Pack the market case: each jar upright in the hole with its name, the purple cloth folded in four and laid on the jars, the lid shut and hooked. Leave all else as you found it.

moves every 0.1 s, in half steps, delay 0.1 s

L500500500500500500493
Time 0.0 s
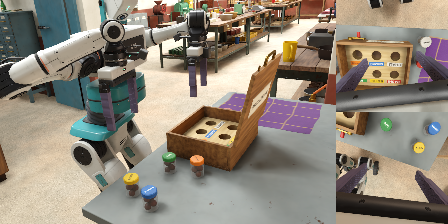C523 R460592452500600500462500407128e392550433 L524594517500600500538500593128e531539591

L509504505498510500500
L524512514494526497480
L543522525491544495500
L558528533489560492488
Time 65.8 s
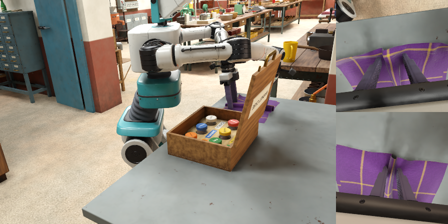C523 R603637563488599508447500415018e559554506 L572638582513599492552500585048e564555661

R501506504502498500491 L503504507502500502490
R502500502500500500493 L501498504502500502490
R500494500 L502494502500500500490
R500494500500500500495 L500492500500500498490
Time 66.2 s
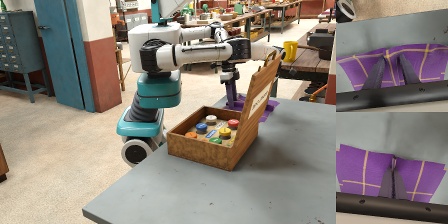C523 R604637564487599508447500415004e559555508 L573637583512599492552500585039e563555662

L500494500500500500461
hold
L502500500500500500500
hold
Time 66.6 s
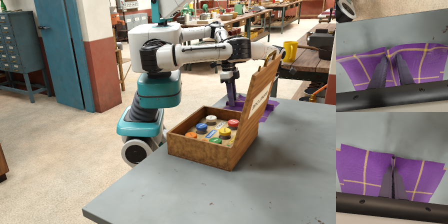C523 R604637564488599508447500415003e559554507 L573636583512599492552500585015e563554662

hold
hold
hold
R500482500 L500484500
R500460500502500498500 L500462500502500498500
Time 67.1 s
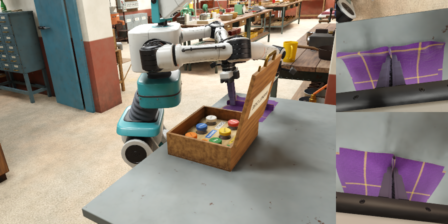C523 R604636564487599508447500415003e559554507 L573636583513599492552500585003e563554662

R500436500504500499500 L498438500505500497500
R500418498507500497500 L498420498507500497500
R500408500507500497500 L500410500507500497500
R498406498505500497500 L500406500507502497500e493442491
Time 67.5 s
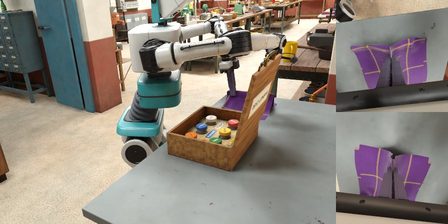C523 R604621564490599511448504415003e558547504 L573621583515599496552496585003e563548661

R496408497507504497500 L502406500507504497500e491442491
R497410491507510497500 L504408501507508495500e490448488
R493414483509518495500 L506414501509518495500e489454490
R488422474509528493500 L510422503511528494500
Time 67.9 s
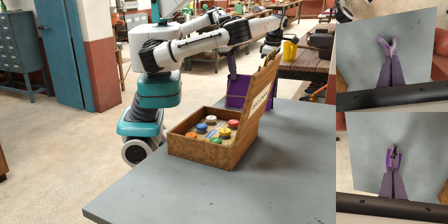C523 R603601562493598516443510418003e556538499 L573601583518598499557490582003e561536659

R483434465509538491500 L516434502509538491500
R479444462509544491500e457460427 L520446501510544489500
R477450462509548491500e452460432 L524450502510548489500
R475452464507548491500 L525452498508548489500
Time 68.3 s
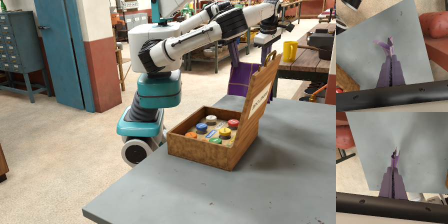C523 R599586555507597523423520439003e548529484 L577587583524597500577481561003e559529658

R475456468507544491500 L525456496506544489500
R478460472505540493500 L523460495506540489500
R483472479503530494500 L519470495503530492500
R488482488501520496500 L513480496501520494500
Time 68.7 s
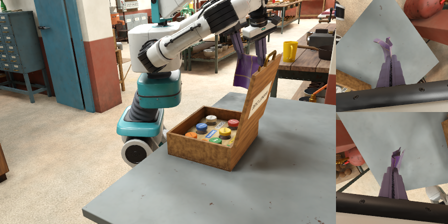C523 R594577548521595524410528468003e537522472 L582577583531595495590472532003e558527659

R495492495500510498500 L506492499501510496500
hold
R500500500
hold
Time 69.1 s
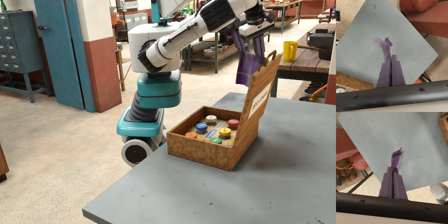C523 R593576547524594523408530474003e535520470 L583575582533594494592470526003e557527660

hold
B499500494
B497500485
B496500474
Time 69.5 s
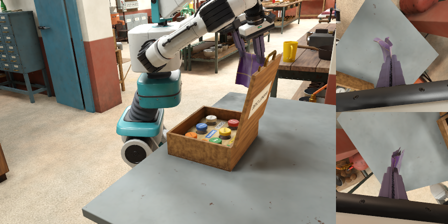C523 R592576546524595522408529475003e534520470 L583576581533594493592470525003e558527660

R498500498 L498498498 B495500463
R500500498500502500500 B494500453
R500500498 L501500496 B493500445
L500500498500502500500 B492501438
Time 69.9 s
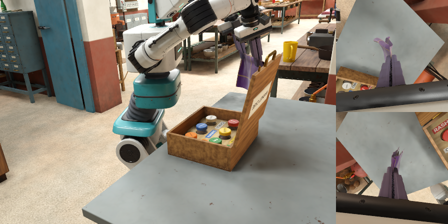C523 R586576532527595519405529487003e520520464 L580575568531594489594470514003e564527650

R498500498 B491501432
B491501427
L498500498 B491501424
B490501422
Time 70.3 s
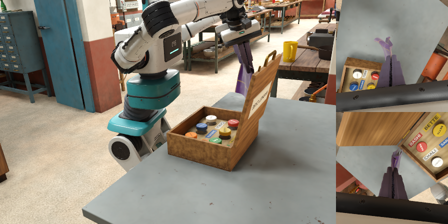C523 R570576510530594513405529507003e493520458 L573575546528594483595470493003e574527631

B490500422
B490500423
B490501426
B491501430
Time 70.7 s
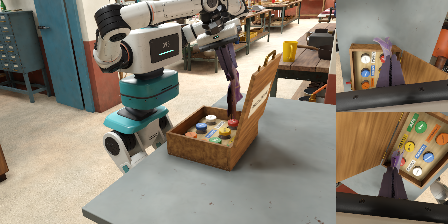C523 R547576489532594506409529529003e460520457 L559576524523594477591470471003e580527606

B492501436
B493500443
B494500452
L502498502 B495500461
